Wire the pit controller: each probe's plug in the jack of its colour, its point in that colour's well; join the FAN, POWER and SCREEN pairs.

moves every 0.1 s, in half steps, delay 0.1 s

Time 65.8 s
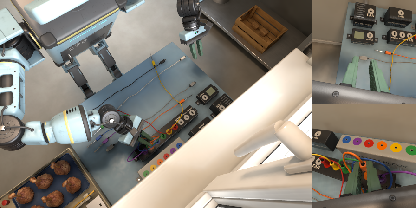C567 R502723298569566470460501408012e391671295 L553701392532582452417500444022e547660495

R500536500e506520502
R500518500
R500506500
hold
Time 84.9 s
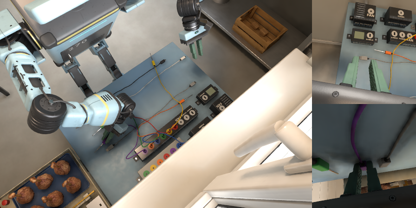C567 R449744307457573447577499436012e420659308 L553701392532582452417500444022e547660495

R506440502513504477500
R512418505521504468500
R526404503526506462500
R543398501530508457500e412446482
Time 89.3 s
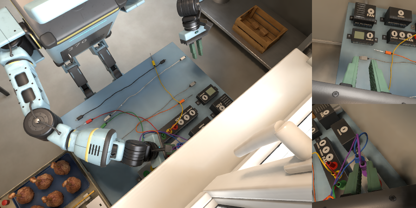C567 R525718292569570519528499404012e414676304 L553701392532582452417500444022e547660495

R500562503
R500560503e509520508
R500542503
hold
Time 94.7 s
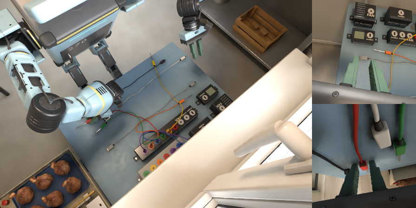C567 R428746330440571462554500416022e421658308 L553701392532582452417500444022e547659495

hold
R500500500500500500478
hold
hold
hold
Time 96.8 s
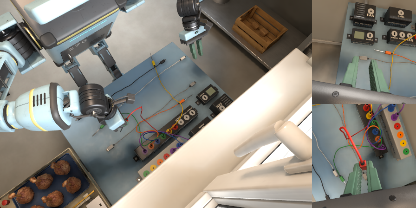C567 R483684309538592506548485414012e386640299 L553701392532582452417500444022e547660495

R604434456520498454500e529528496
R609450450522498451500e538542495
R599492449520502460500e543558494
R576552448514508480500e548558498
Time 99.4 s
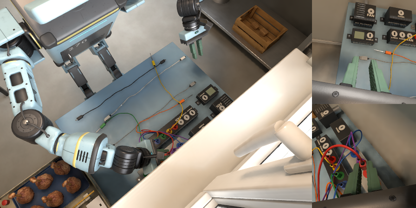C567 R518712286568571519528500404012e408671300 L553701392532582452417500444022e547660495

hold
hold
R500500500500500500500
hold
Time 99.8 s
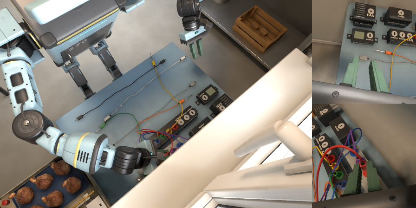C567 R518713286568571520528500404012e408671300 L553701392532582452417500444022e547660495

R500512500
R500530500
R500546500
R500550500
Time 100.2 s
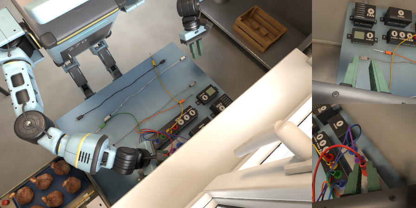C567 R518719286569570520528500404012e408674301 L553701392532582452417500444022e547660495

R500560500
R500564500
R500554500
R500538500
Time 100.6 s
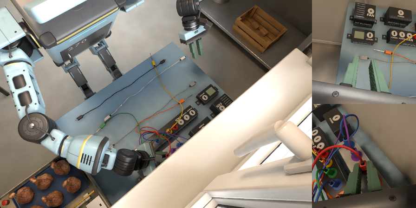C567 R518725286570569520528500404012e408679301 L553701392532582452417500444022e547660495

R500526500
R500518500
R500508500e507488501
R500500500
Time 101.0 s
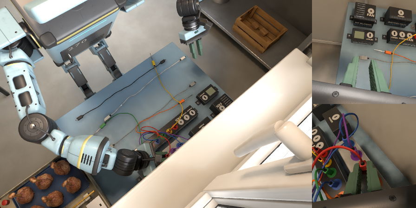C567 R518725286569569520528500404012e408678301 L553701392532582452417500444022e547660495

R500496500
hold
hold
R500494500500500503510
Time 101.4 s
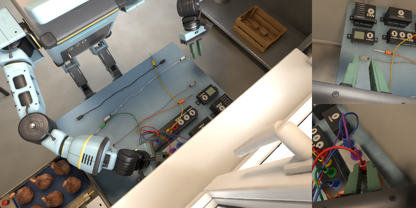C567 R518725286569570520528500404012e408678301 L553701392532582452417500444022e547660495

hold
R500498500
hold
hold
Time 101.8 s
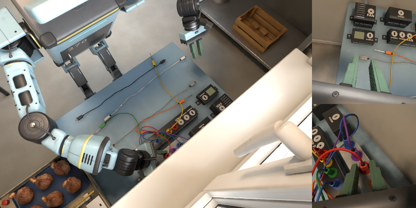C567 R518724286568571520528500404022e409677302 L553701392532582452417500444022e547660495

hold
R484484497
R468468492
R455460489
R447460495497498503500
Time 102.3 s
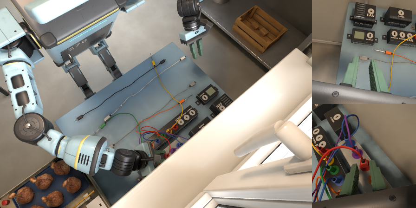C567 R514720285568571520528500404022e402674298 L553701392532582452417500444022e547660495

R430468510486492520500e450448482
R411482523475486539500e459424490
R395492533469482550500e464420496
R386496544464480556500e473420501
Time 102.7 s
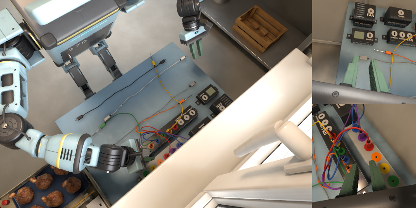C567 R497714288552584514535494406022e392660296 L553701392532582452417500444022e547660495

R389508556462478559500e495430509
R401514567460478561500e520436517
R416526581462478562500e554442526
R429532589463480560500
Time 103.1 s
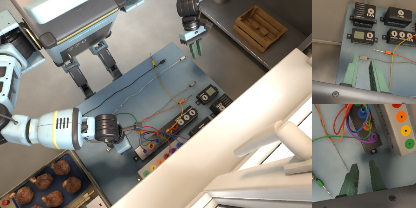C567 R474716301511599491553487416022e395646299 L553701392532582452417500444022e547660495

R434534593462480559500
R437536593463480558500
R442534590465480559500e623498565
R447536581466480555500e622514572
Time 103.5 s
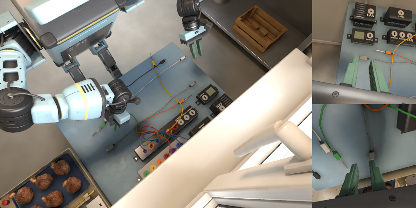C567 R459724321472589463569492429022e418642310 L553701392532582452417500444022e547660495

R458544561474486541500e594528559
R470554537485492524500
R480554515495496512500
R490544502
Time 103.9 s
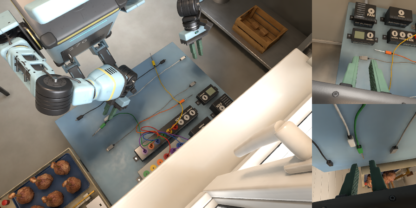C567 R451735332455571445577500436022e432650319 L553701392532582452417500444022e547660495

R496526499500500500500
hold
hold
hold
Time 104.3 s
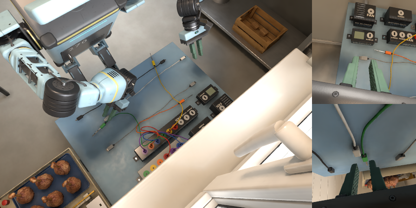C567 R450738332455570445577500436022e433652319 L553701392532582452417500444022e547660495

R493510489
R485520480500502500500
R481524476
R482522475500502500500
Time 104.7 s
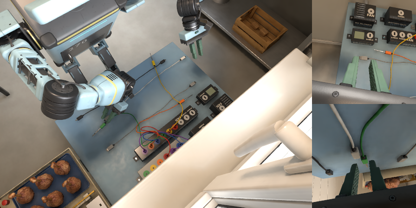C567 R448742328454570446577500436022e431654317 L553701392532582452417500444022e547660495

R485522480
R489518488
R495510493
R500504497
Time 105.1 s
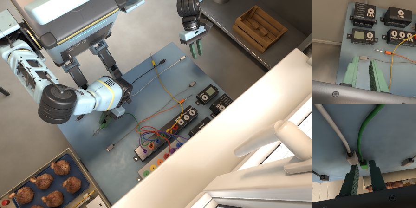C567 R445746325454571446576500435022e430656315 L553701392532582452417500444022e547660495

hold
hold
hold
R500500500500500500478
hold
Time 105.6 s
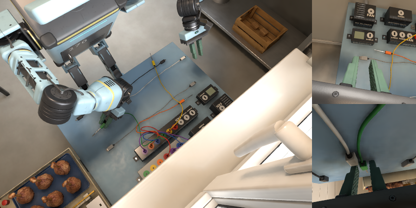C567 R445746325454571446576500435013e430656315 L553701392532582452417500444022e547660495

hold
hold
R500488500504500495500
R502466501509502486500e471460484 Le500502500
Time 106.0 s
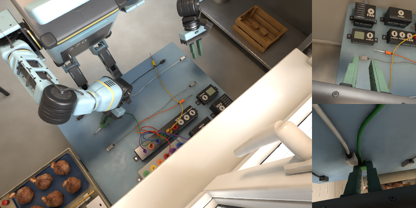C567 R445745325455572447576500435012e429655314 L553701392532582452417500444022e547660495

R504440501515504476500
R508416499521506468500
R518402491526506462500
R529396477528506456500
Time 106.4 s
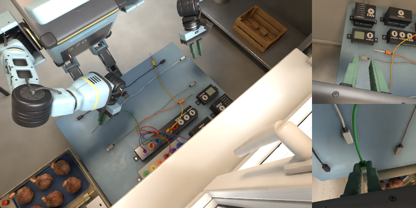C567 R448728324472587460573492432012e411641306 L553701392532582452417500444022e547660495

R543400460530508454500e370460469
R554408444530508454500e385484476
R559414435528506456500e400502480
R560416430527506455500e423512486
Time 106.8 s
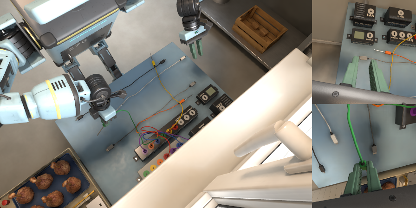C567 R458707314503598482565485426012e385636300 L553701392532582452417500444022e547660495

R561416431527508455500e439518489
R561414431528508456500e459524490
R563412430528506456500e474524491
R563412430527506455500e488522493
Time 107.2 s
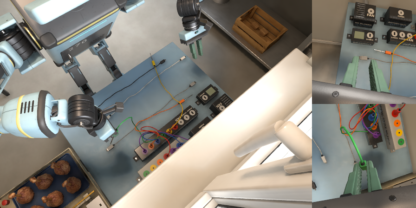C567 R472687299536593503556481419012e376641298 L553701392532582452417500444022e547660495

R564420428529508452500e498530490
R567436425533508447500e509546486
R564480426530510457500e520552488
R553544432519510480500e542548490
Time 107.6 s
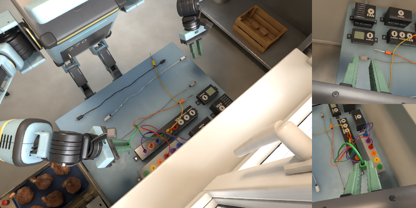C567 R486674282566573519544483412012e378649296 L553701392532582452417500444022e547660495

R544588446510510498500
R536608460506508502500
R527608470507510504500
R517596476512514505500
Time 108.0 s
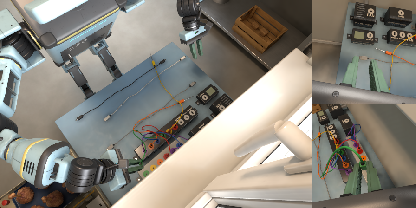C567 R494695272568571520538490408012e388661295 L553701392532582452417500444022e547660495

R514576480513514503500e524532502
R509558486513514503500
R505536491509512505500
R503516497
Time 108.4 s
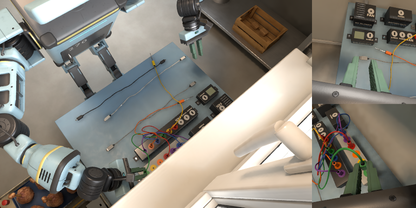C567 R496708269568571520528499404012e392667295 L553701392532582452417500444022e547660495

hold
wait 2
R500500500
R500500500501500498500
hold
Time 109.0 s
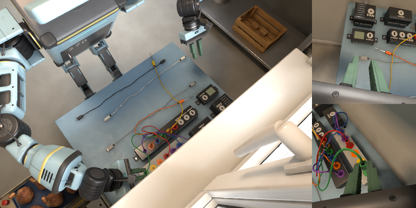C567 R496709269568571520528500404012e392667295 L553701392532582452417500444022e547660495

hold
R503504503
R506510505
R506512505
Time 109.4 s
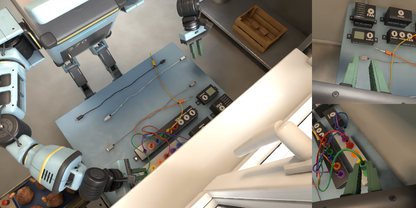C567 R497710269568571520528500404012e392668296 L553701392532582452417500444022e547660495

R503510503
R500512500
R500514500
R500514500
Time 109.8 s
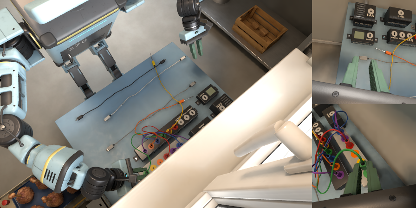C567 R497713269568571519528500404012e393669296 L553701392532582452417500444022e547660495

hold
hold
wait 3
R502498501
hold
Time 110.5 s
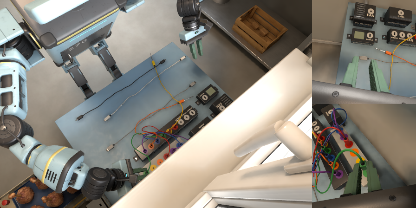C567 R497713269568571520528500404012e393669296 L553701392532582452417500444022e547660495

hold
hold
R502520501
R500540503
R500554503
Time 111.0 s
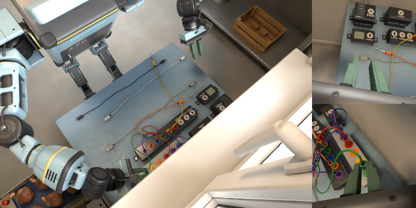C567 R497716269568570519528499404012e393671296 L553701392532582452417500444022e547660495

R500560503
R500564503e510524503
R500572503
R500556503
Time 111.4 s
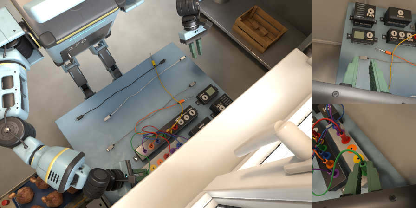C567 R497722269570568519527499404012e393676296 L553701392532582452417500444022e547660495

hold
R500520503
R500512503
R503502503
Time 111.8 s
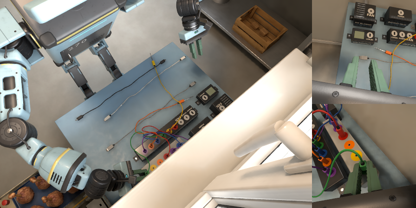C567 R497725269570568519527499404012e393676296 L553701392532582452417500444022e547660495

R503496503
R503494503
hold
hold
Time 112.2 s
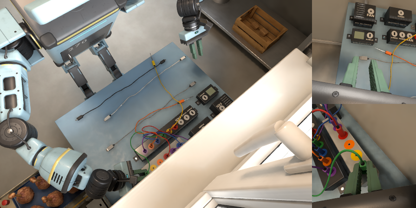C567 R497725269569570520528500404012e393676296 L553701391532582452417500444022e547660495

R503494503500500503510
hold
hold
hold
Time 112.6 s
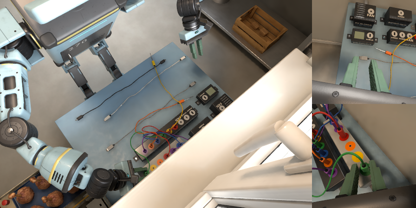C567 R498724270568571520528500404022e394675296 L553701392532582452417500444022e547660495

R498500499
hold
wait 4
R498502499
hold
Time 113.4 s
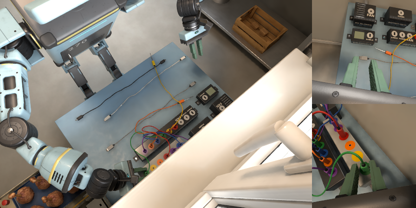C567 R497724269568571520528500404022e394675296 L553701392532582452417500444022e547660495

hold
hold
R485484496 L485510503512502505500
R468466492 L468522507527504512500
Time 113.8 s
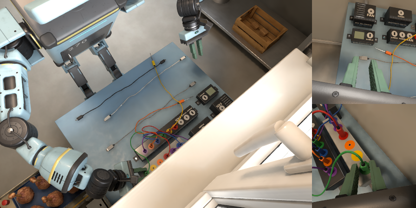C567 R496723269568571520528500404022e392674296 L552702392531584455417500444022e547659493

R455458489 L451534509537508518500
R445460494500504500500 L439542512546510522500
R435468504500518503500e415460493 L433544515554510526500
R426476514501532506500 L430544515555510527500e516466399
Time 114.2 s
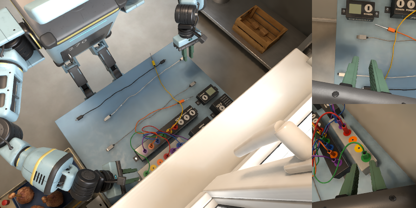C567 R484715268568571515522500402022e378668294 L540711394514598484413504451022e552654478

R416482524502542507500 L429542517557510526500e513476396
R408484530504546508500 L432538517555510524500e507488394
R402482534504548508500 L432538517554512526500
R401482532504548508500 L433538515552512528500
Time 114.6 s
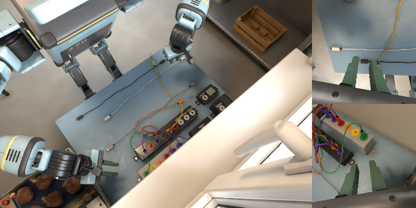C567 R464711274566575493487502401022e355657297 L524720398495597525408505460022e554651455

R399478531504548508500 L436536515554510526500
R395474530502550510500 L440538516557510526500
R392472530502552510500 L448542517551510523500e482546408
R398472527502550510500 L460550514531506515500e485542439
